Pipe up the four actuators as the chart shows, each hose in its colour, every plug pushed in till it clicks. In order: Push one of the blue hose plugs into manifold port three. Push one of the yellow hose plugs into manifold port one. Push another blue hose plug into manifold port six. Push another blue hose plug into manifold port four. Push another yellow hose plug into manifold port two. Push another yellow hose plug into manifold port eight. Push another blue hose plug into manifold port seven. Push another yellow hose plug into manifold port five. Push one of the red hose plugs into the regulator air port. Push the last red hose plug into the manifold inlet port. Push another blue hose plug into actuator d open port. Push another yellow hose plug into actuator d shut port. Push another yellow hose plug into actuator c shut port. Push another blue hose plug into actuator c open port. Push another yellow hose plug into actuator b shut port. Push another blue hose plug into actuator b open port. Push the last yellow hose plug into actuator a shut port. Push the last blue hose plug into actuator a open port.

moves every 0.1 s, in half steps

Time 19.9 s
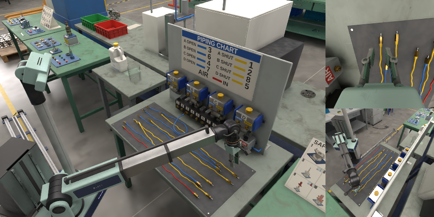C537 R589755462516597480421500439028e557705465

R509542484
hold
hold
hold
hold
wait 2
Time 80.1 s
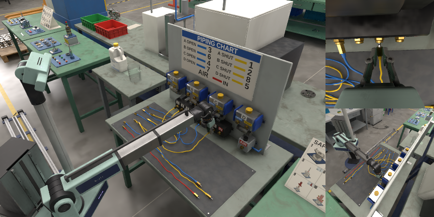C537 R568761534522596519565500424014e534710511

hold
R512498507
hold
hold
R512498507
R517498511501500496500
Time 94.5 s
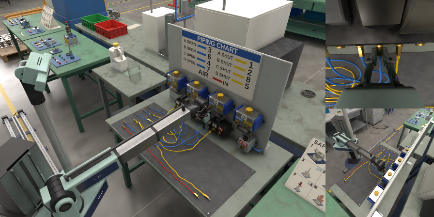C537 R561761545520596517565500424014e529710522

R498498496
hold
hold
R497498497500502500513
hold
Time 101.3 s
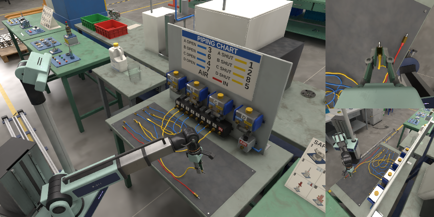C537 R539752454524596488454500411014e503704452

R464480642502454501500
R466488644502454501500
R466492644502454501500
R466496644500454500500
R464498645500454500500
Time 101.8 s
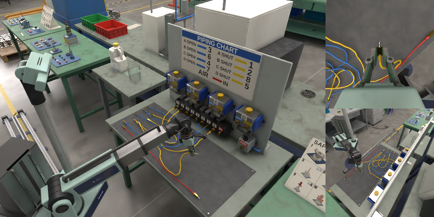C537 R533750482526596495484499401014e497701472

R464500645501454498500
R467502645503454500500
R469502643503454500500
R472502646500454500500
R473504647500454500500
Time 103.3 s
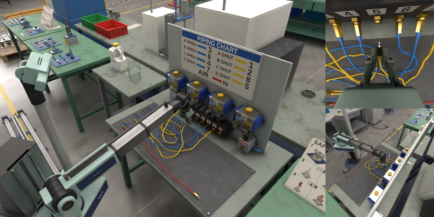C537 R536759557521596517564500423014e504708530

R532518527
R517510514500498500500
hold
hold
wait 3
R506498505
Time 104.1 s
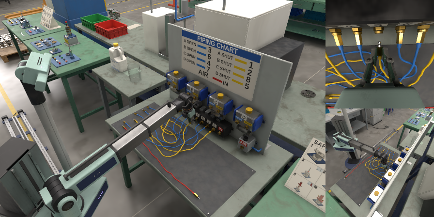C537 R539761559521596518565500424014e509710533

R512498510500502500500
R518498515
R520498520
R519498518
R518500515
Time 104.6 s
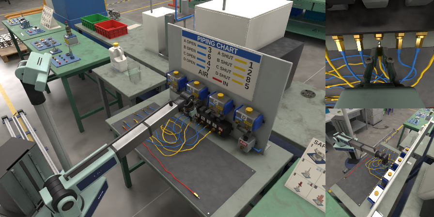C537 R542761562521596517564500423014e512710536

R517500514501500498500
R515500513
R514500512
hold
hold
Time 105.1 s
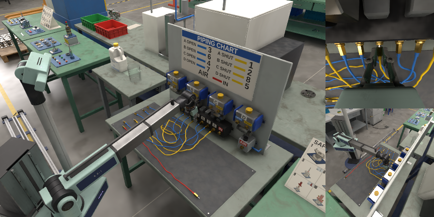C537 R544761564521596517564500423014e514710538

hold
R511500509503500497500
R515500513
R518500515
R520500517
R520500517504500495500
hold
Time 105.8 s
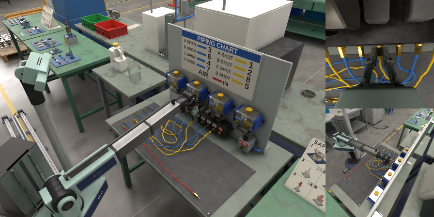C537 R545761565520596517564500423014e515710539

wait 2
R508500506503500497500
R502500501501500498500
R498500499
R497500497
R495500496
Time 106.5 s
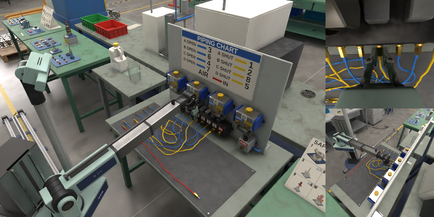C537 R545761565521596518564500423014e515710538

hold
hold
R495498496499500502513
hold
hold
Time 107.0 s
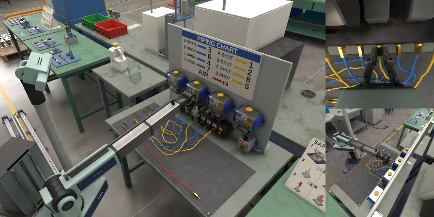C537 R545761564521596518564500423019e514710538

hold
hold
hold
R497490497
R492474494
R483450483500504500500
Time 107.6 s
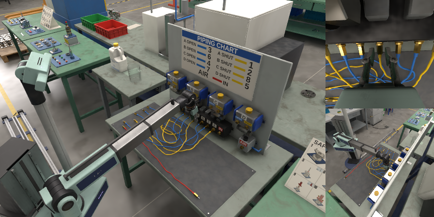C537 R544759564521596517564500423028e514708538

R473426473500512500500
R468420447500522500500
R470428415500532500500
R474450384500540500500
R481468367500544500500
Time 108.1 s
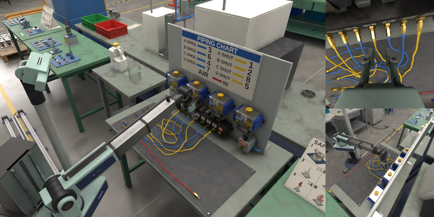C537 R539746552523596514552500415028e507697529

R486482358500546500500
R489490355500546500500
R493494353500546500500
R493498353499546502500
R494500351499548502500
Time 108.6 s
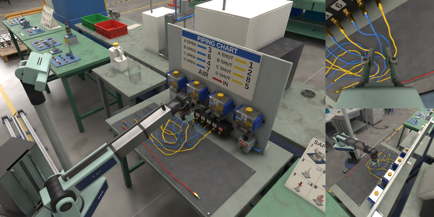C537 R537744524526596507524500403028e502695506

R493502353499548502500
R493502353499548502500
R493502353499546502500
R493502353500546500500
R493504353498546499500
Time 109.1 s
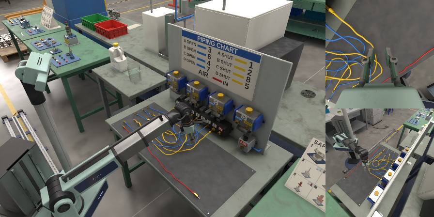C537 R535744496526596499492501400028e499696485

R493504353498548499500
R493506353499548502500
R493506353499546502500
R493506353499546502500
R493508353499546502500
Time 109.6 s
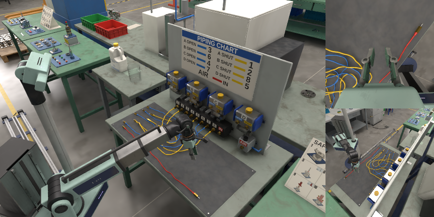C537 R534745467524597490462500408028e498697464

R494512354500546500500
R493522356500548500500
R493534359500548500500
R493548371499546502500
R493562393499542502500
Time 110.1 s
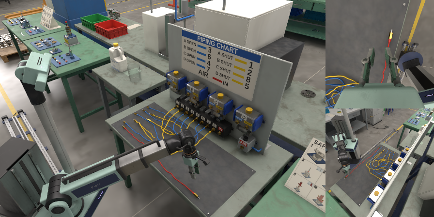C537 R533750439520597484435501424028e498701443

R495568422497534500500
R496564452498524499500
R498550475
R499530489
hold
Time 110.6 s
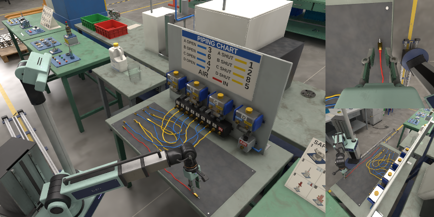C537 R532761429517597480423500436028e498711436

hold
hold
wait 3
R500516500
R501534498
R501550498
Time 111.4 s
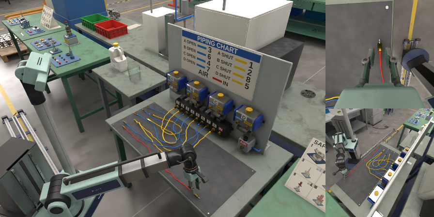C537 R532762429517597480423500436027e498713435

R501556498
R501552498
R501540498
R500526500
hold
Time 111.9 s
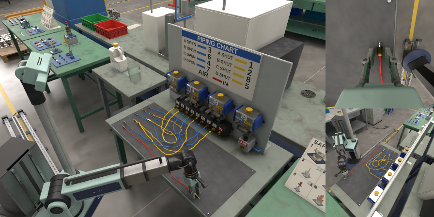C537 R532772428517597480423500436028e498721435

hold
R500502500500498500472
hold
hold
hold
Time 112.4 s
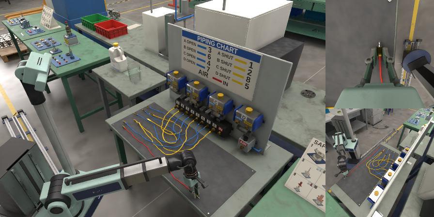C537 R532773428517597480424500435014e498721435

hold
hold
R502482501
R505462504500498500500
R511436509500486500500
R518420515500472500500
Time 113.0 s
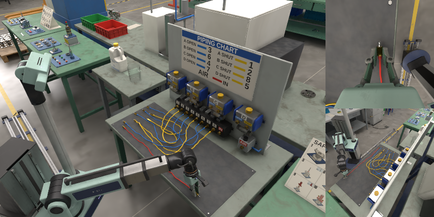C537 R533768429517597481425500434014e498717435

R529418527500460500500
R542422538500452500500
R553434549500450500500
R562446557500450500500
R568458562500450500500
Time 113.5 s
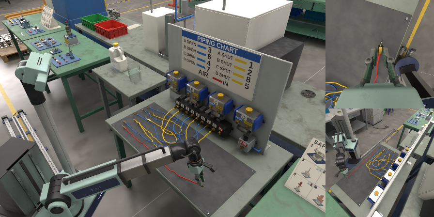C537 R541754436522597486448500415014e504705439

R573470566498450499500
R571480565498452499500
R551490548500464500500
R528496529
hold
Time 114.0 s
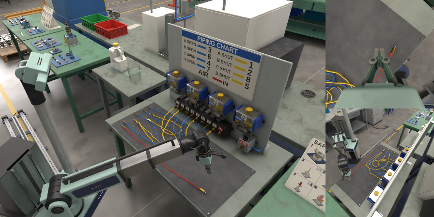C537 R552750447525597492473499404000e514701446

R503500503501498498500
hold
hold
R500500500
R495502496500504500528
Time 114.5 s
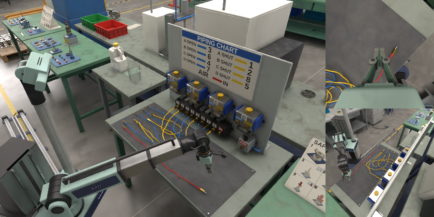C537 R553750447526596493474500403000e514701445

R489506485500516500500
R478512474500528500500
R471518466500538500500
R467522462500542500500
R467524459500544500500
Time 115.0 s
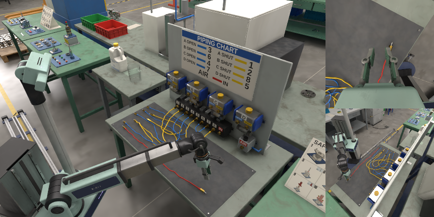C537 R548753442524596488455500411028e511703443

R467528462500546500500
R468532463499546502500
R474536468500542503500
R481538476502532501500
R486536483500520500500
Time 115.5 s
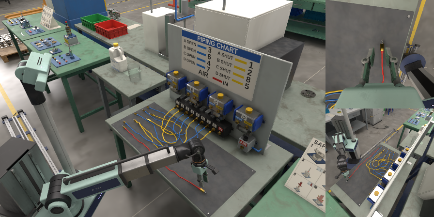C537 R543759435519597483433500426028e508709441

R492524491
hold
hold
hold
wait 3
R497516500500498500500
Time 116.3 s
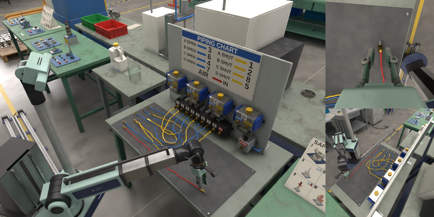C537 R542762435519597482431500428028e507711440

R496534502500496500500
R494550500
R494556500500496500500
R496550502
R497542500
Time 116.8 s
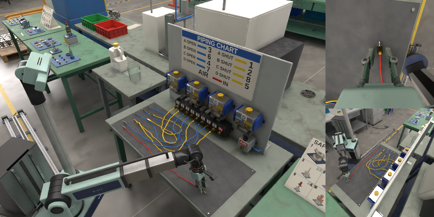C537 R541770435519597482432500426028e506718440

R499526502
hold
hold
R500502500500500500490
R500502500500500500490
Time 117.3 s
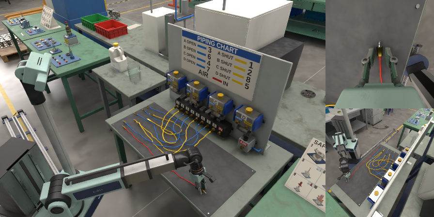C537 R541773435519596482433500426027e506721440

R500502500500500500490
R500504500500500500482
R500502500
hold
hold
hold
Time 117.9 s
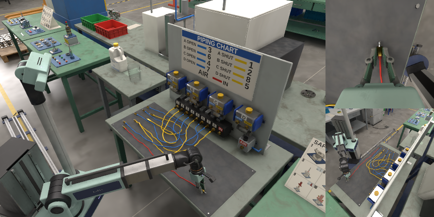C537 R541773435519596482433500426014e506721440

R502482501
R503462503502496501500
R509436508500484500500
R515420513500470500500
R525416523500458500500
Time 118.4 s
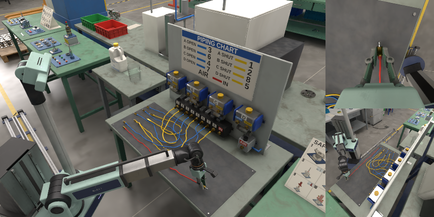C537 R543764436521597484440500420014e506714440

R534420534500454500500
R548430545500450500500
R556442555498450499500
R564458561498450499500
R567470567501450498500
